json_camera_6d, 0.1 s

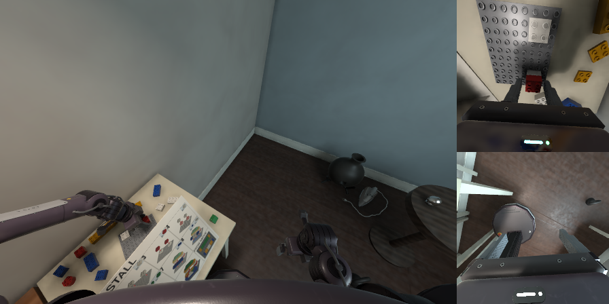R 248 372 590, 0 67 75, 100 -1 1, 110. L -390 317 733, 16 55 82, -63 -58 51, 45. Base. Camera 804, 0 -67 -75
{"right": {"position": [0.248, 0.372, 0.590], "rotation": [-0.018, -0.745, 0.667, 1.000, -0.014, 0.012], "gripper": 0.110}, "left": {"position": [-0.390, 0.317, 0.733], "rotation": [-0.761, 0.597, -0.255, -0.629, -0.583, 0.514], "gripper": 0.045}, "base": [0.000, 0.000, 0.000]}

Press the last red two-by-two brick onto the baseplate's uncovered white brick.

{"right": {"position": [0.248, 0.372, 0.590], "rotation": [-0.018, -0.746, 0.666, 1.000, -0.013, 0.012], "gripper": 0.110}, "left": {"position": [-0.390, 0.316, 0.733], "rotation": [-0.761, 0.597, -0.255, -0.629, -0.582, 0.515], "gripper": 0.045}, "base": [0.000, 0.000, 0.000]}
